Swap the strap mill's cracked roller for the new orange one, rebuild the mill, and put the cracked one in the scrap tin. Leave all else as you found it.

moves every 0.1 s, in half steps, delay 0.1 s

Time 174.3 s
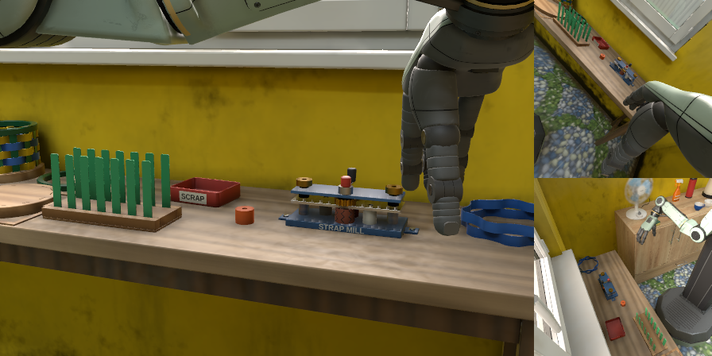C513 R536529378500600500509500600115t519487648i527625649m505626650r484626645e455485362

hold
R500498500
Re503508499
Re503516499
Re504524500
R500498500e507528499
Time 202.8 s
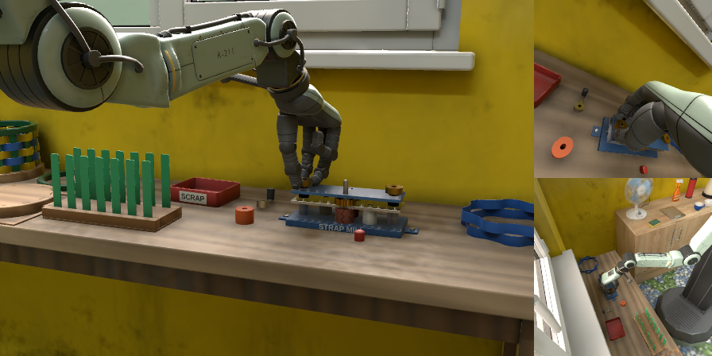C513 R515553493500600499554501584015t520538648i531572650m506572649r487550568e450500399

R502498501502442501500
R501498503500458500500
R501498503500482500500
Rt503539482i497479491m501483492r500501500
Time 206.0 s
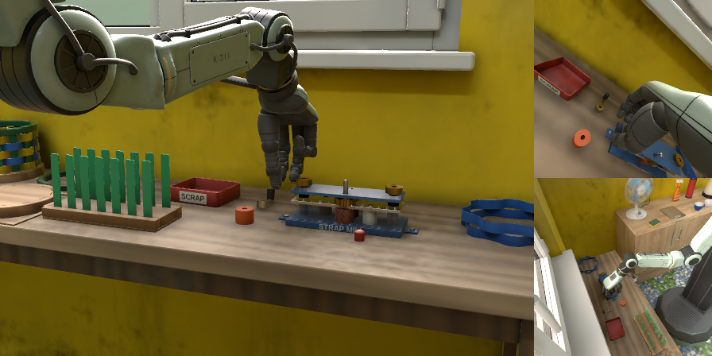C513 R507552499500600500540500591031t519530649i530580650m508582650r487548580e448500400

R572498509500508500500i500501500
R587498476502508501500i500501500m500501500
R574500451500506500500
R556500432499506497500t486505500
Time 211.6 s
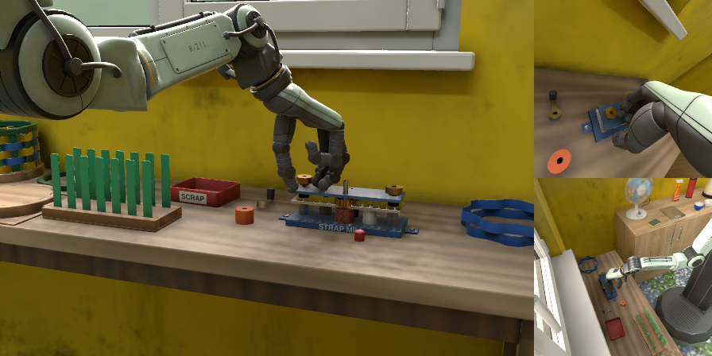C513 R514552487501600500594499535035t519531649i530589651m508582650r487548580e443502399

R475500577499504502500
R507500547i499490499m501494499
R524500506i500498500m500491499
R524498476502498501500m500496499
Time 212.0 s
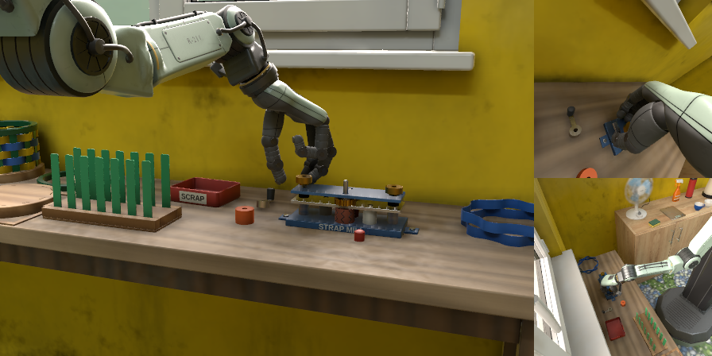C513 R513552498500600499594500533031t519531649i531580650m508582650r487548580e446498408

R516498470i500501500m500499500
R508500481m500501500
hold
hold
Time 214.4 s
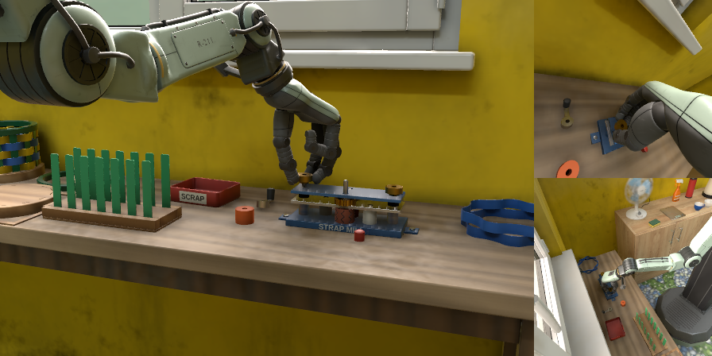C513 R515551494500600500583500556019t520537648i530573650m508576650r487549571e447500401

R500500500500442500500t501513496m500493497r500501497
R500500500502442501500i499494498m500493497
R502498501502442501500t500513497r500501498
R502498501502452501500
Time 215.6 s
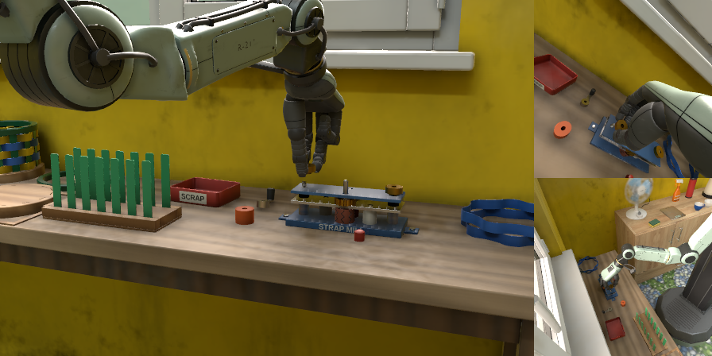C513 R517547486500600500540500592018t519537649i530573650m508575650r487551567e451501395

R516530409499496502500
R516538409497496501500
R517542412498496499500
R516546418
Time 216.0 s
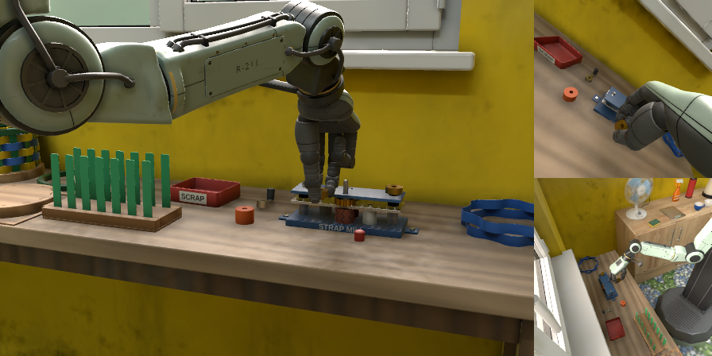C513 R521555466500600500537500593018t519537649i530573650m508575650r487551567e446505384

R515548429500498500500
R509544453
R505538478497498501500
R501528494
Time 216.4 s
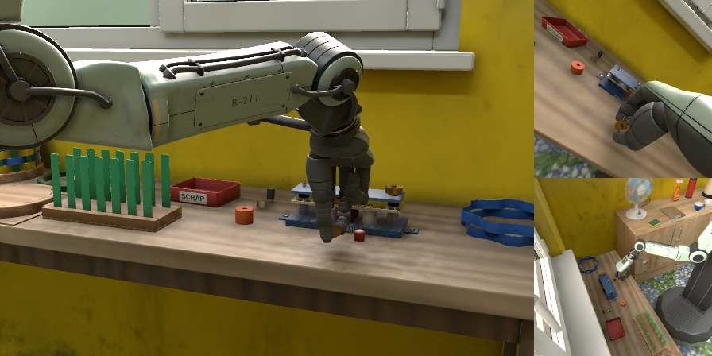C513 R523564455499600500535500594018t519537649i530573650m508575650r487551567e444506379

R500516500
R500510500
R500506500
R500504500
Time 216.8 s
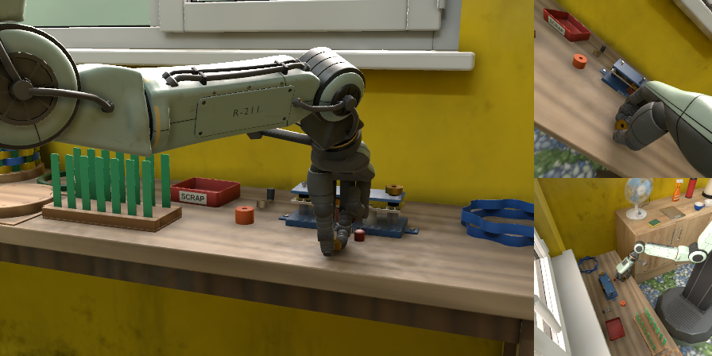C513 R523567455500600499535501594018t519537649i530573650m508575650r487551567e445506380

hold
hold
Rt501510497i500496499m500495498r500501500
Rt500503499i500499499m500498499r500501500
Rt500499500i500501500m500501500r500499500
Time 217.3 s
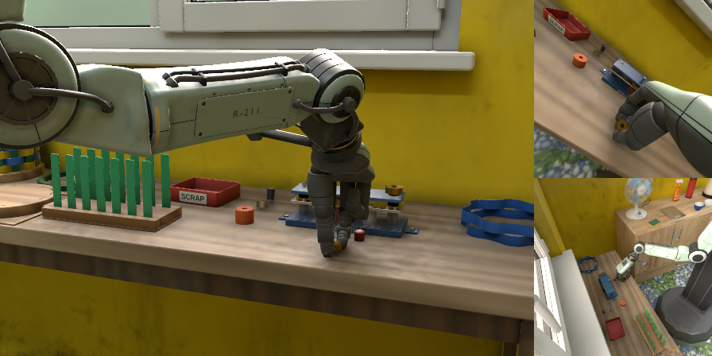C513 R523568455500600499535501594018t519537649i531573650m508576650r487552567e445506380

Rr500499500
Rt500499500i500501500
Rt500499500m500501500
Rt500497500i500503500m500503500
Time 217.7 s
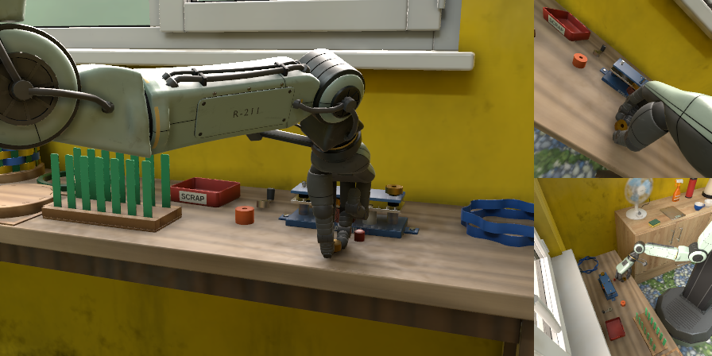C513 R523568455500600499535501594022t519535649i531575650m508577650r487551567e445506380

Rt500493500i500507500m500507500r500499503
Rt500492500m500507500r500499506
Rt500496500i500505500m500504500r500498509
Rr500499507
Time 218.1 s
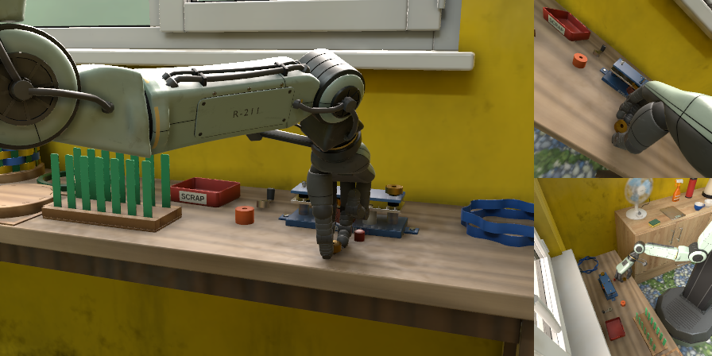C513 R523568455500600499535501594035t519528649i531581650m508584650r487550572e445506380

Rt500501500r500499505
Rr500500503
hold
Rr500500501
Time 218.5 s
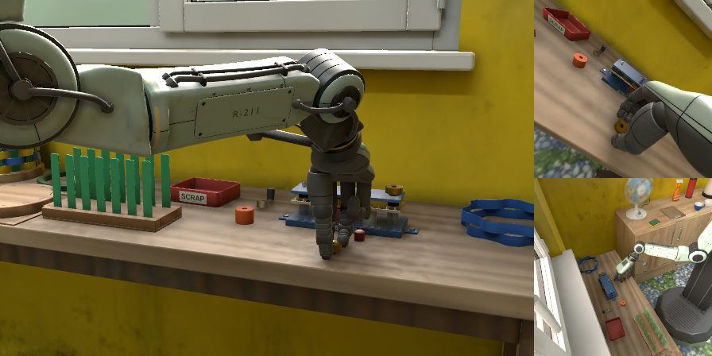C513 R523568455500600499535501594036t519529649i531583650m508584650r487548579e445506380

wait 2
R500482500
R503464504501502498500
R517454518500514500500m500499500
R535450532500528500500
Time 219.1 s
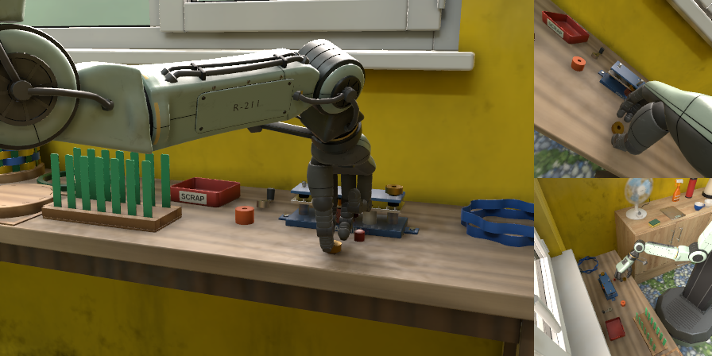C513 R524563456500600500537500593036t519529649i531583650m508584650r487548579e445506380

R547452543500542500500
R552458548500550500500
R554460551500552500500
R554462551500554500500
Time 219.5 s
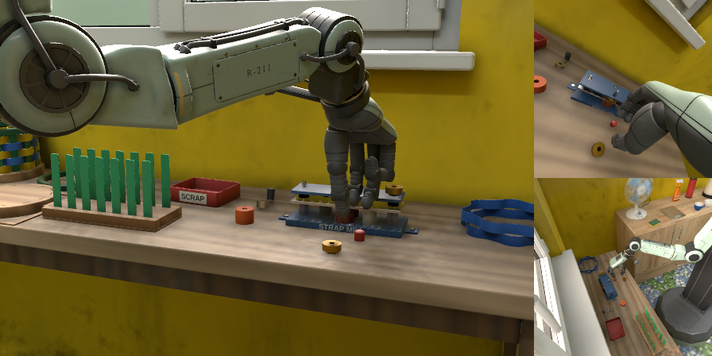C513 R534552465499600500565501576035t519529649i531583650m508583650r487548579e452503389

R556466552501554498500
R556472552499552497500
R549490549499546497500
R540510539499536497500
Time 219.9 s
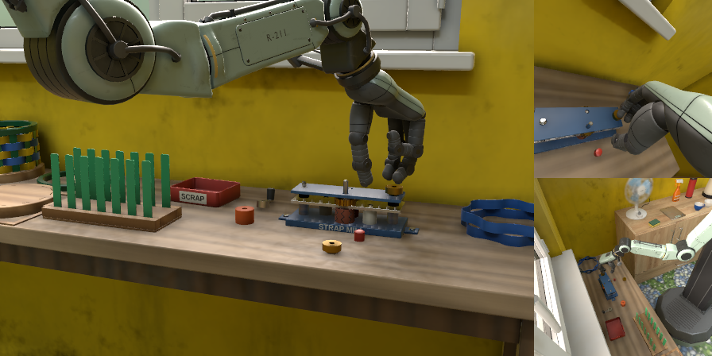C513 R547546477499600500590501544035t519529649i531583650m508583650r487548579e461495402

R521526520500520500500
R506532506
R499528497
R499518497
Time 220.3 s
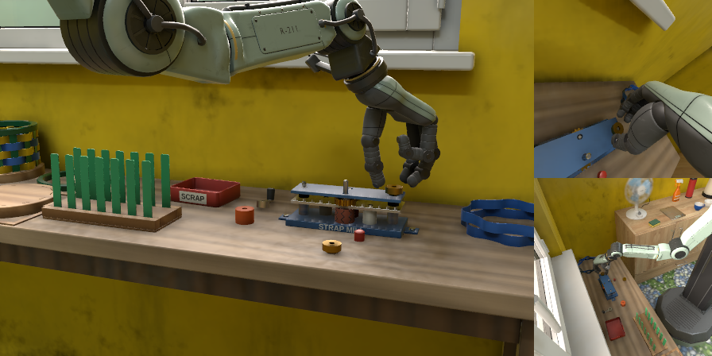C513 R551551481499600500595501532035t519529649i531583650m508583650r487548579e463493406

hold
R500504500
hold
hold
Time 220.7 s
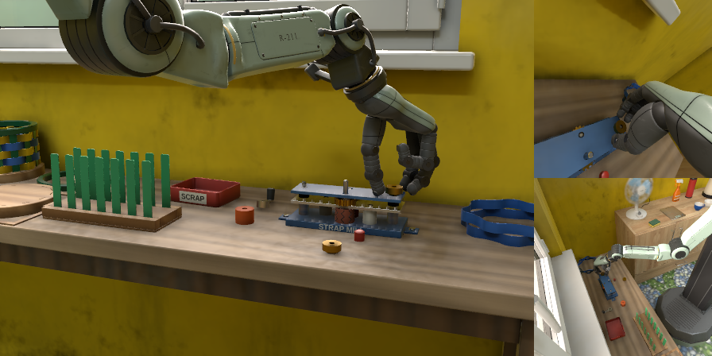C513 R551553481499600500595501532035t519529649i531583650m508583650r487548579e463493406

Rt500502500i500499500m500498500
Rt500506500i500496500m500495500
Rm500495500
Rt500505500i500496500m500495500
Rt500505500i500496500m500495500
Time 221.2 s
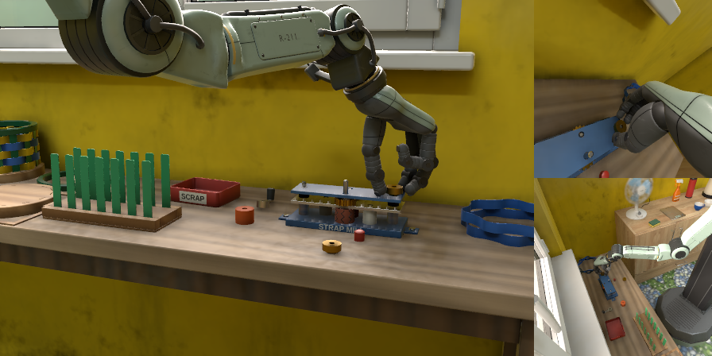C513 R551553481499600500595501532027t519533649i531579650m508578650r487548579e463493406

Rt500501500i500496501m500495500
Ri500496501m500495500
Rt500500499i500495500m500500499
Ri500493499
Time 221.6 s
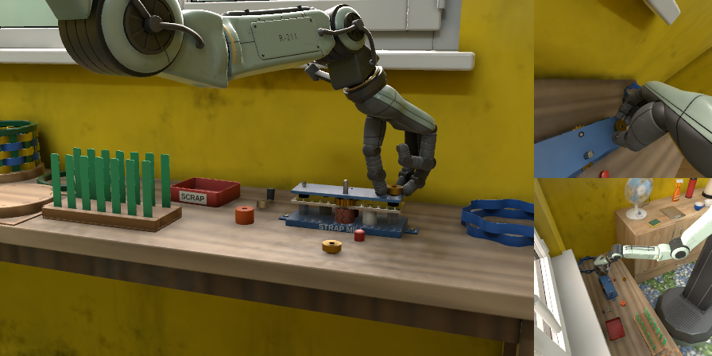C513 R551553481499600500595501532022t519533649i531575651m508574651r487548579e463493406

Ri500493499
Rt501510498i499495499m500495499
Rt503526493i498489496m499488496r500501497
Rt505539485i496482492m499482492r500500496
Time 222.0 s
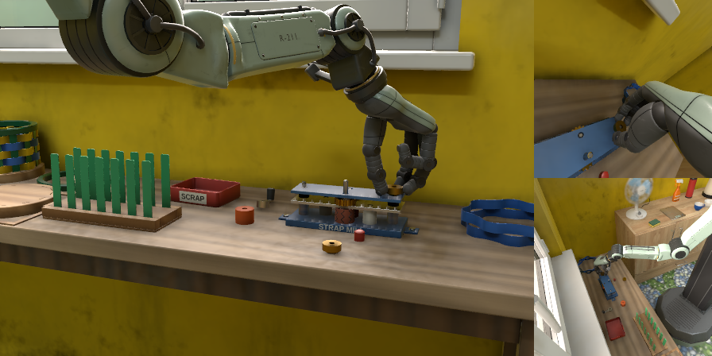C513 R551553481499600500595500532018t520535649i531572651m508573649r487549579e463493406

Rt505542482i496479491m499481491
R500500500500496500500i496478491m499480491r500500497
R500500500500478500500r500500497
R500500500500456500500m499480490r500500497
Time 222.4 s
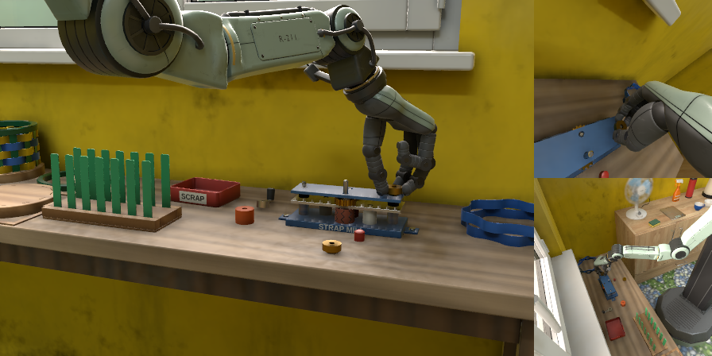C513 R551553481500600500592500539016t520537648i531571650m507573649r487549574e463493405

R500500500500446500500r500501497
R500500500500446500500t504540482r500501497
R501500498500446500500
R501500498502446501500r500501497
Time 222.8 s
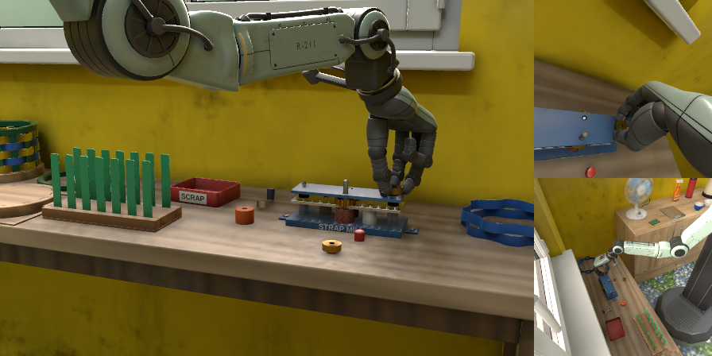C513 R551553481500600499569500573016t520537648i531571650m507573649r487550570e467493401

R500500500502446501500
R502500501500446500500
R502500501499444502500t504540482r500501499
R502500501499440502500
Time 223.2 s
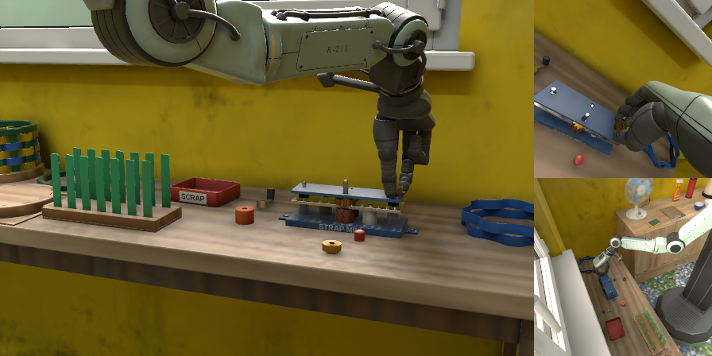C513 R551553481500600499533500594016t520537648i531571650m507573649r487551568e475488402

R502500501502440501500
R502500501502458501500
hold
hold
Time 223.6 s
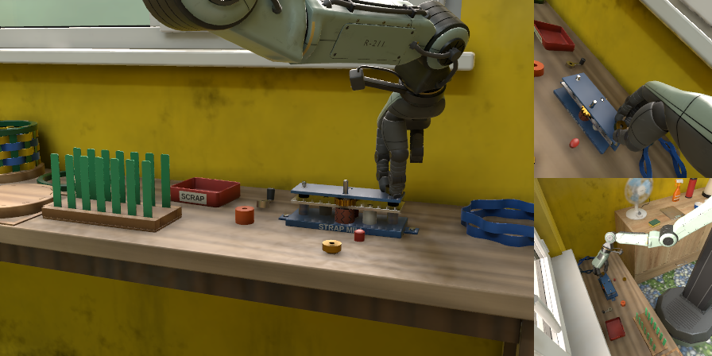C513 R551553480500600500503500600016t520537648i531571650m507573649r487551567e484481404

R502500501500500500500t503536485i496481492m500482491
Rt501517495i498491497m500491497
Rt500499500i501500500m499500500
Ri500501500m499500500
Ri500501500m500501500
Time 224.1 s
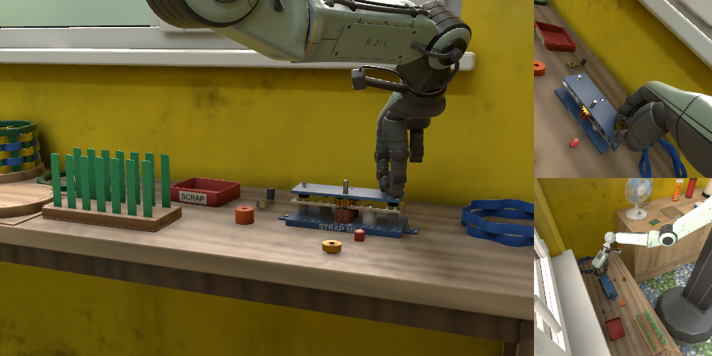C513 R551553481500600501502499600019t520534649i532572650m507574650r487551567e484481404

R500500500t500501500
Rt500499500i500501500m500502500
Rt500496499i500506499m500506499r500499502
Rt500494499i499511499m501509499r500498506
Rt500496500i499508500m501506500r500499506
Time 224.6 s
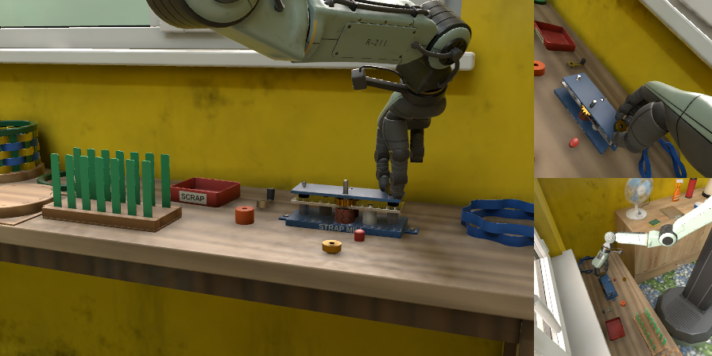C513 R551553481500600500503500600030t520530648i531579650m507580649r487550570e484481404

Rt500500501i500503501m501502501r500499507
R477500501500502500500r500499506
R444498504500506500500i500499500r500499505
R435498508498508499500
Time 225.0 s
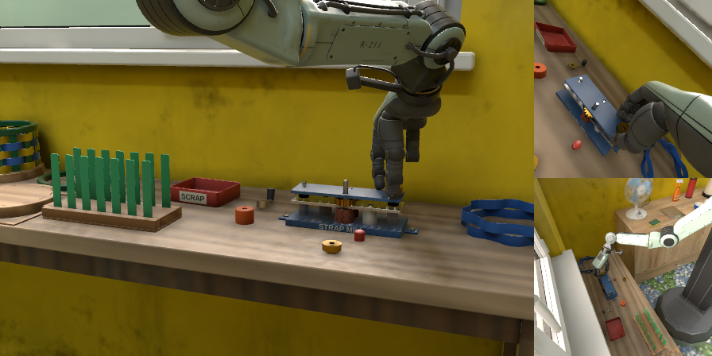C513 R545553481500600500505500600033t520530649i531582650m508582650r487549578e478486403

R479498523498510499500
R533500536500510500500
R569500523501510503500
R580502502501510503500
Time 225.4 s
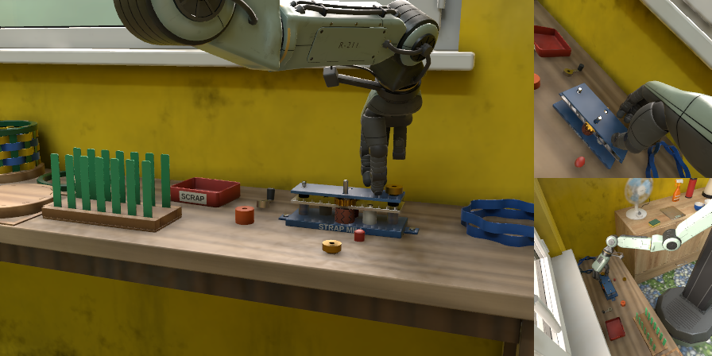C513 R548553486499600500512501599034t526529649i531582650m508582650r487549579e481482407

R577498478501510498500t493502499
R572498454501510494500t485504500
R548496453502508496500t484512499
R495504459500508500500t495504499
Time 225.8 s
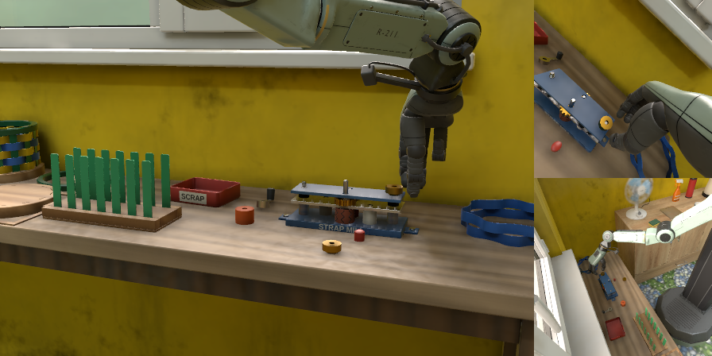C513 R561552479499600500520500598033t521530649i531582650m508582650r487549579e488478405

R461500471501508498500t498501500
R434498488499508497500t500499500
R416500510500508500500t501499500
R412506530498508504500i501491498
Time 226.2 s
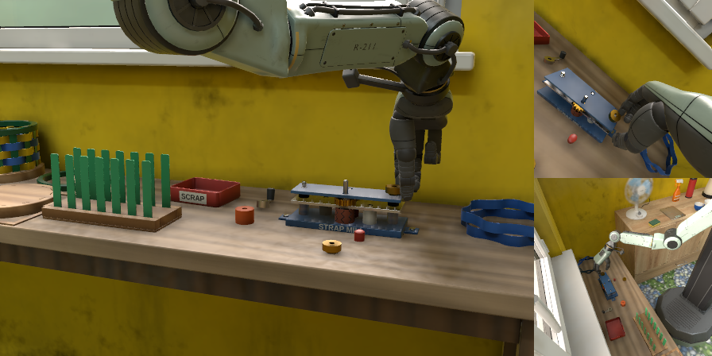C513 R550552477501600501527499596038t519531649i531590651m507586651r487549579e474490399

R431506545498508504500i500489498m501495499
R474502550499510502500i500497500m501491498
R529498544500510500500i500501500m500498499
R568500520500510500500
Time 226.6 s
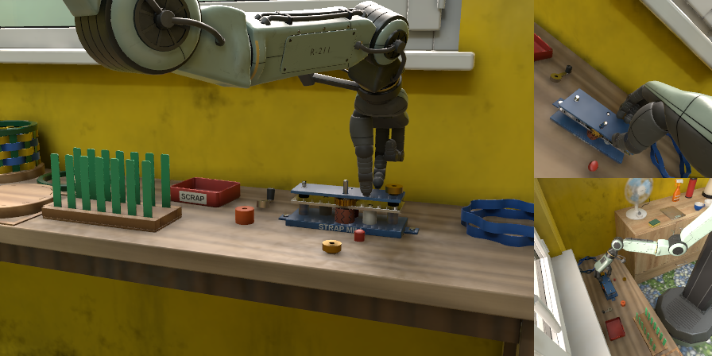C513 R544552486500600500534500594031t519531649i531581650m508581650r487549579e471490404

R589502486500512500500i500501500m500501500
R578500455500512500500
R562498433502510496500t490503500
R529496441502510496500t486510499
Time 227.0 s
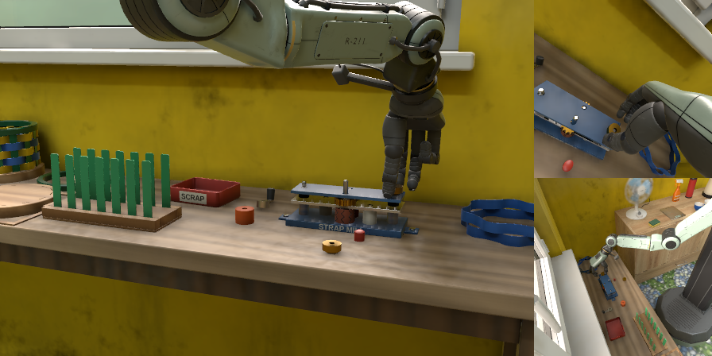C513 R559552479500600500543500590035t523527649i531582650m508582649r487549579e480485403

R472504458500510500500t494504499
R429502492500510500500t497501499
R406500527499510497500t499500500
R415502554499510502500
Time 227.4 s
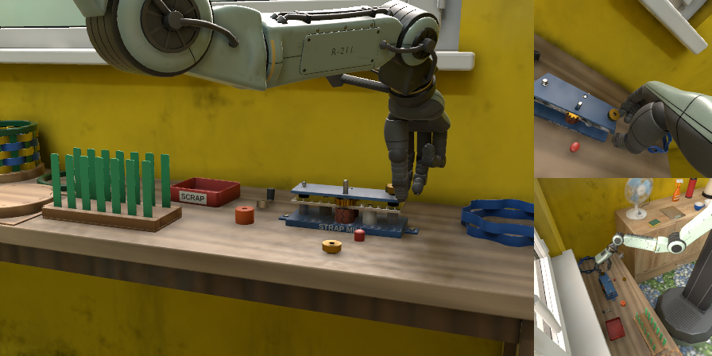C513 R549552477501600501551499586038t519531648i531591651m508584650r487549579e467494398

R441504564498508504500i500488498
R484506555499508502500i500497499m500491498
R538500536500510500500m500498500
R571500499500512500500i500501500
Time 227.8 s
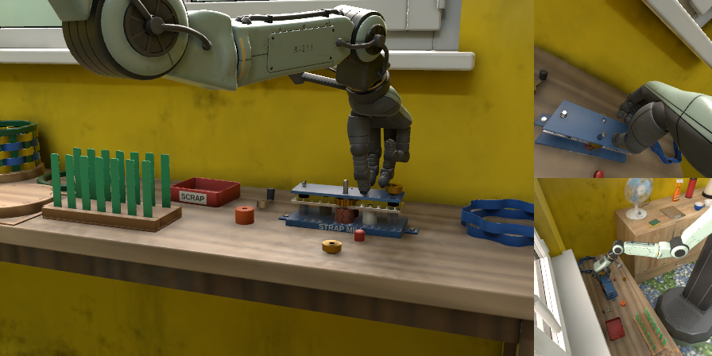C513 R546553488500600500557500582031t519530649i531580649m508581650r487549579e468491404

R580498463500512500500i500501501
R567498438501510498500
R546498422501510498500t490503499
R511498436501510498500t486512498
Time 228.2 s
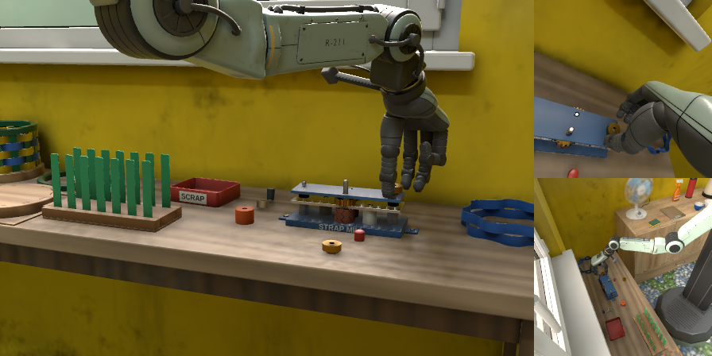C513 R559552477500600500564500576035t522528649i531582650m508581650r487549579e473490401

R460504468500510500500t496504499
R426502511500510500500t498501500
R417500549498510499500
R432502573499510502500t501499501
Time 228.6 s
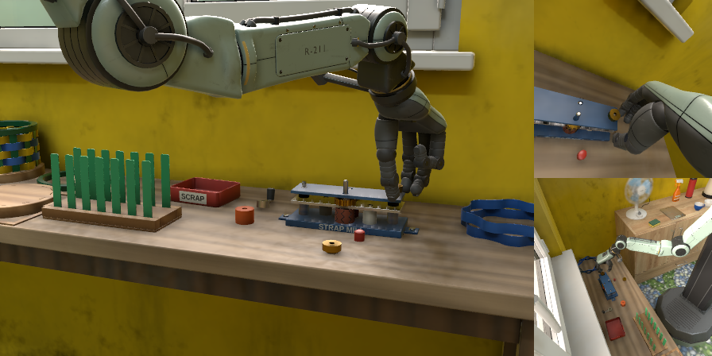C513 R548552477501600500571499570038t518531648i531591652m508585651r487549579e463496398

R460506576499510502500t501500500i500488498
R500504556499508502500t501500500i500497499m501491498
R543498525500510500500m500498499
R568500482500512500500i500501500
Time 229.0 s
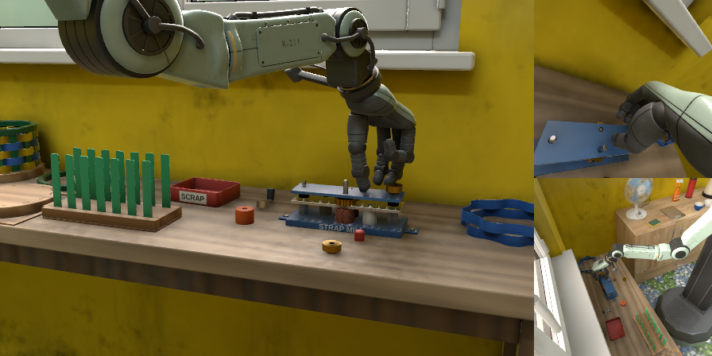C513 R548553489500600500577500564031t519531649i531580650m509581650r487548579e466491407

R571498443500510500500i500501500m500501500
R547498423500510500500
R522500415499510497500t490503499
R494498438501510498500t488510498
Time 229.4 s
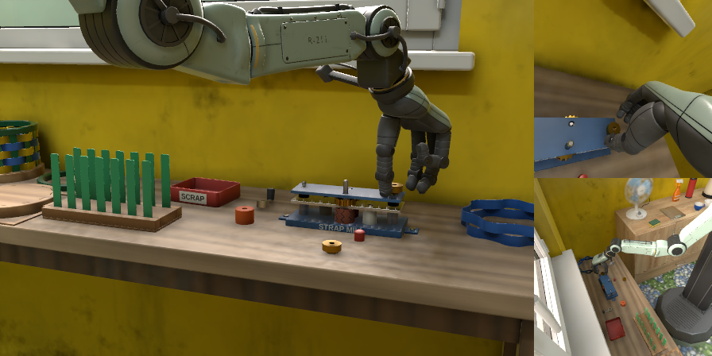C513 R557552475500600500582500558034t522528649i531581650m508582650r487549579e468493401

R455502478500512500500
R433502528498510499500t498501500
R432500568498510499500
R452500587500510500500
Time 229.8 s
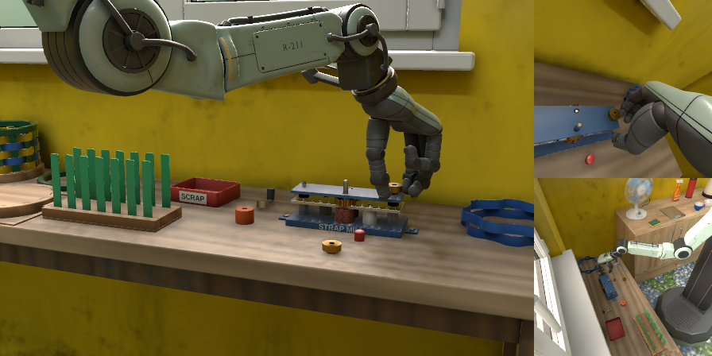C513 R548552478501600500587499549038t519531648i531591651m508584650r487548579e460496400

R480504585499508502500i500489499
R513504557499508502500m500492498
R547498514502510501500i500499500
R562498465502510501500i500501500
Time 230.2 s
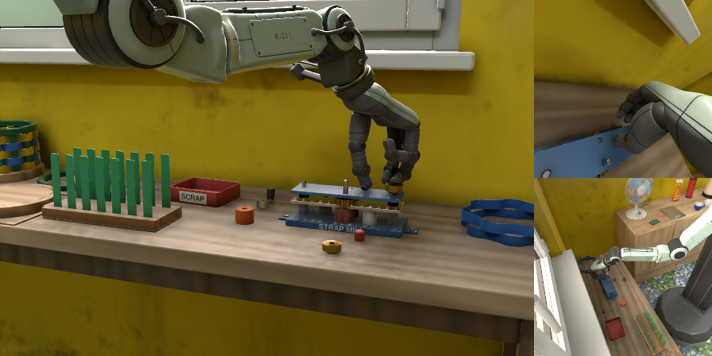C513 R550553490500600499590500543031t519531648i531580650m508581649r487549579e466490410

R554498427502510501500m500501500
R526500412501512498500
R501502408497512496500t490503500
R479500441498510499500t488511499
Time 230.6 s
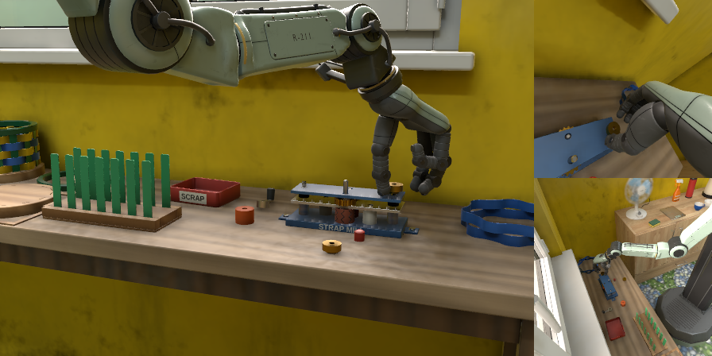C513 R556552473500600500594500534035t522528649i531582650m508582649r487549579e464494402

R451502494500510500500t496503500
R443502544500510500500t499501500
R452502583497510501500t501499500
R475500598499510502500
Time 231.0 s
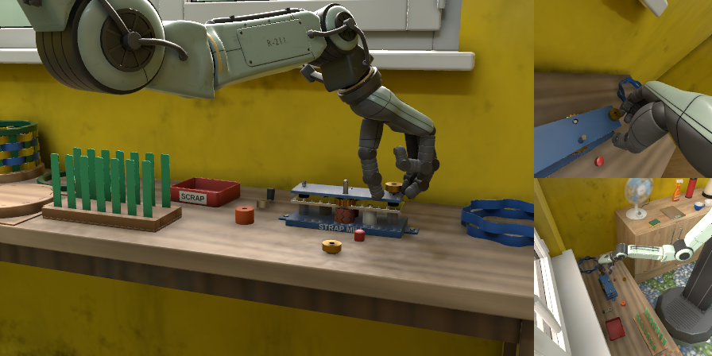C513 R547552479500600500597500525037t519531649i531591651m508585650r487548579e460495404

R503502585499508502500i500489499m501497500
R527502548500508500500i500497500m501491499
R548498498500510500500m500497500
R552498448502512501500i500501500m499500500
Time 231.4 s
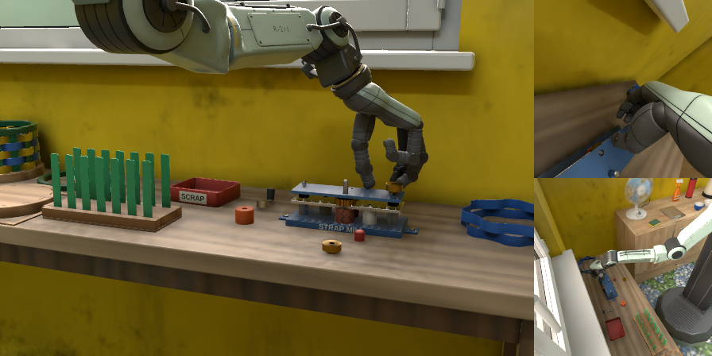C513 R552553489500600499598500518031t520530649i531581650m508581650r487549579e467486415

R536498415503512499500m500501500
R505500410501510498500m500501500
R477502415498510499500t490505499
R463500454500510500500t489511498
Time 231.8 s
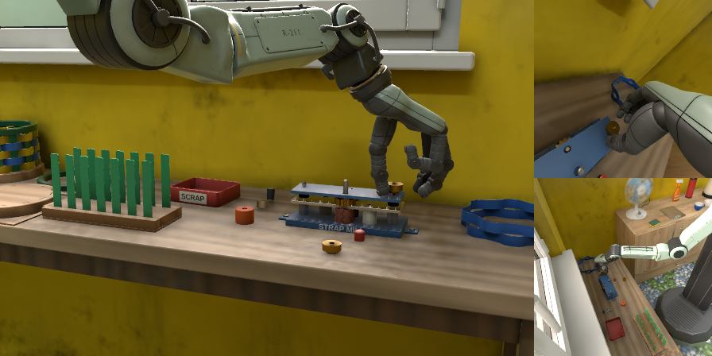C513 R554552472500600501600500509034t521528649i531581650m508582650r487549579e463494404

R452502506498510499500t497503500
R457502556497510501500t499501500
R475502591497510501500
R500498586500506500500t501499500
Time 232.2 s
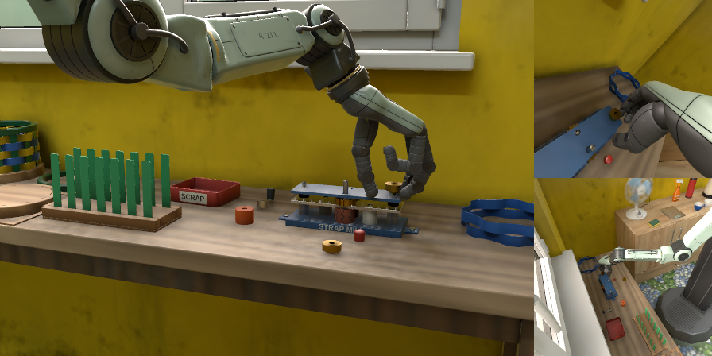C513 R547552480501600500600499500037t519531649i531590651m508585651r487548579e461492410

R520500544i500490498
R522500500i500498499m500491498
R513496471502500501500
R505498464m500499500
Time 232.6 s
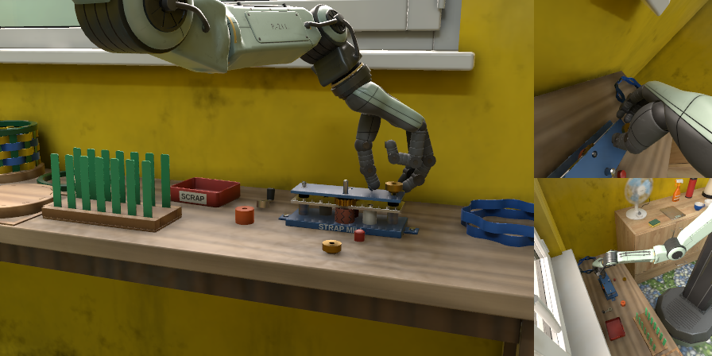C513 R550552483500600500600500499031t519531649i531581649m508581650r487549579e464488414

Rm500501500
R500500496
hold
R500500500
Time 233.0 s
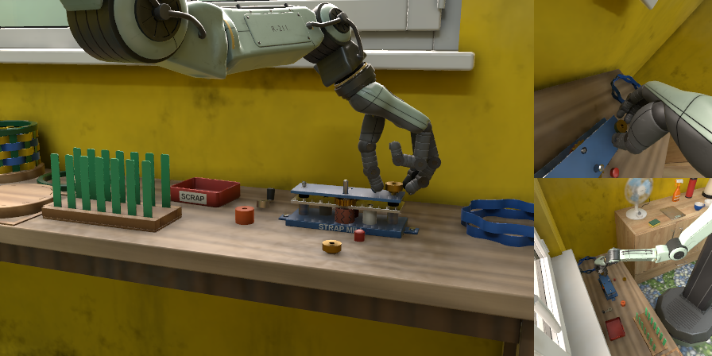C513 R551552481500600500600500499032t519530649i531581649m508582650r487549579e464490412

hold
hold
hold
Rt500502500m500499500
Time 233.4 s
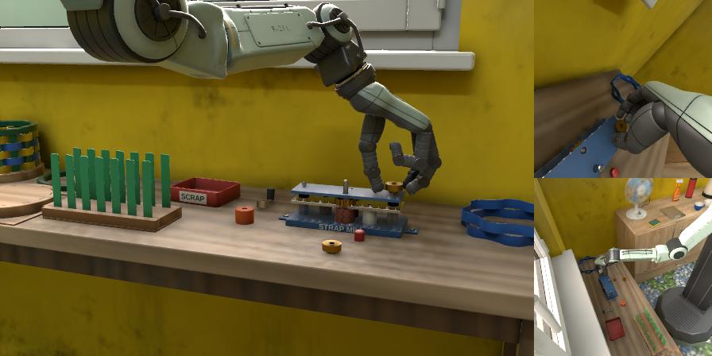C513 R551552480500600500600500499032t519530649i531581649m508582650r487549579e464490412

Rt500505500i500497500m500495500
Rt500505500
Rt500505500i500496500m500495500
Rt500504500i500496500m500495500
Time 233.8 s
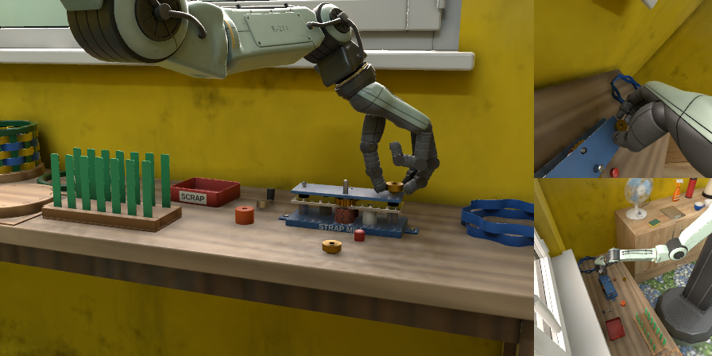C513 R551552480500600500600500499023t519535649i531578650m508577650r487549579e464490412

Rt500499500m500495500
Ri500496501m500501500
Ri500496500m500501499
Ri500495500
